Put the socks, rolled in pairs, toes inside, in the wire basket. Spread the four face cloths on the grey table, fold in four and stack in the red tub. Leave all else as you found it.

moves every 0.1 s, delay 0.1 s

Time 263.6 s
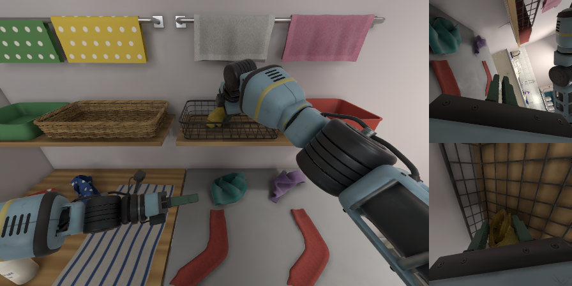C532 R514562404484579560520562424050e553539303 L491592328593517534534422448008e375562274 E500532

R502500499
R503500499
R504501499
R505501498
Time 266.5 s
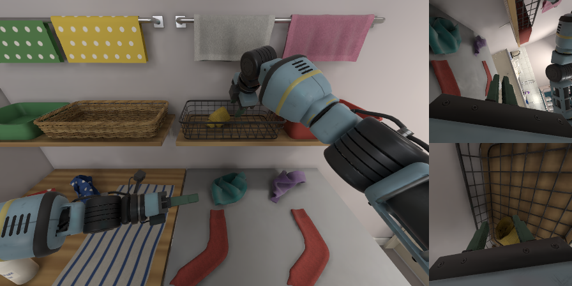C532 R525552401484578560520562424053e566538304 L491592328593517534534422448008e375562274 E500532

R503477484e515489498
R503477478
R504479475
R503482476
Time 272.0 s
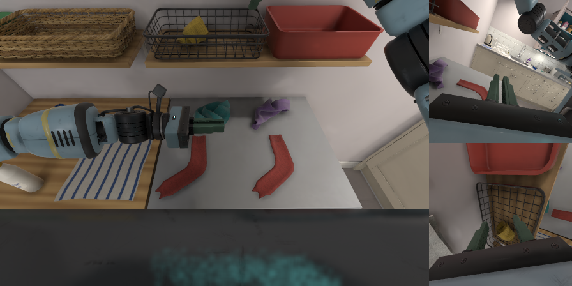C554 R527528389485579560520562424053e579525306 L510575318600503499500487401008e386556290 E500554

L521504465539522497500
L519508464539524496500e524504516
L516514465540525495500e526505515
L513519466541527495500e527504514
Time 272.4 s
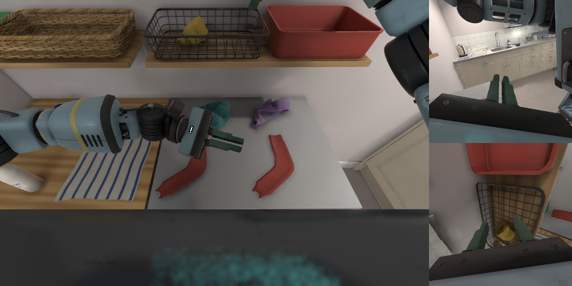C554 R527528389485579560520562424053e579525306 L520577303594508468468545417008e396558297 E500554

L510523468541528495500e528502514
L507528473540528495500e529502513
L504531478539530494500e530501512
L502532485538531495500e531500511
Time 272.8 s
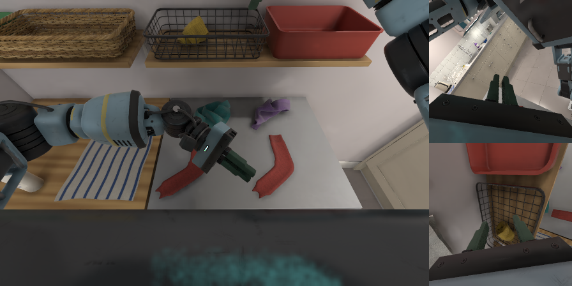C554 R527528389485579560520562424053e579525306 L524587289576530442450583477008e409559302 E500554

L501533491537530496500e531501510
L501532497535530496500e530500508
L500530504533530497500e530499507
L500527509531529499500e529499505
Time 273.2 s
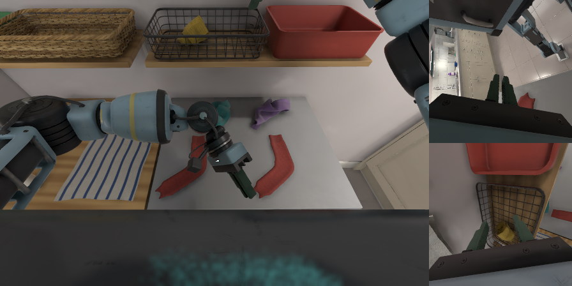C554 R527528389485579560520562424053e579525306 L525601284549560437463580547008e422560306 E500554

L501525513529528500500e529500504
L502520517528527501500e528499503
L502516519526525502500e526499502
L503512520523522503500e524499501
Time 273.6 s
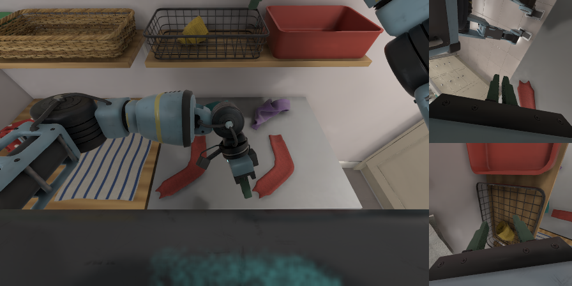C554 R527528389485579560520562424053e579525306 L525612290525585454495549587008e435560308 E500554

L504508520521520503500e522499500
L505506519519518504500e520499499
L505503518516515504500e518499499
L504501516514513504500e515499499
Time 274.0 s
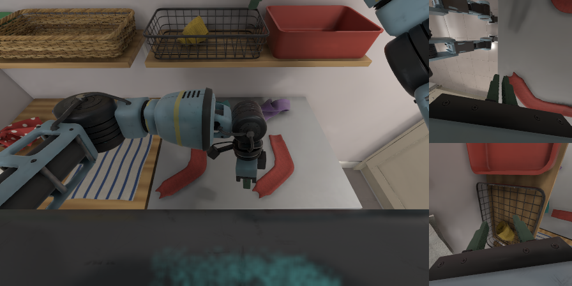C554 R527528389485579560520562424053e579525306 L527616299509597478523519595008e445560308 E500554

L504499514512511503500e513499499
L504498511509509503500e511499499
L502499508507506503500e508500499
L502499506505504502500e505500500
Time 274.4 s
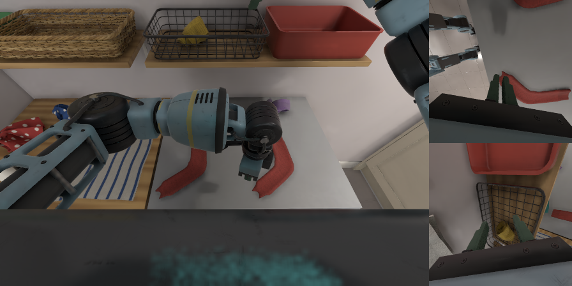C554 R527528389485579560520562424053e579525306 L529616305502600495539504592008e451559308 E500554

L501499503503502501500e502499500
L500500501501501500500
hold
hold
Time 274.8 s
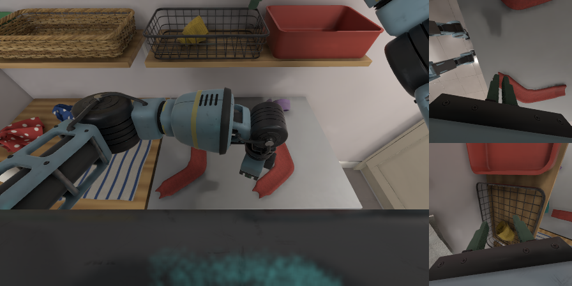C554 R527528389485579560520562424053e579525306 L529616307500600500543500590008e452559307 E500554

R502502495499501500497 L500500500500500500506
R505503488498502500500 L500500500500500500505
R509505479497503500500
R511507472495505501500
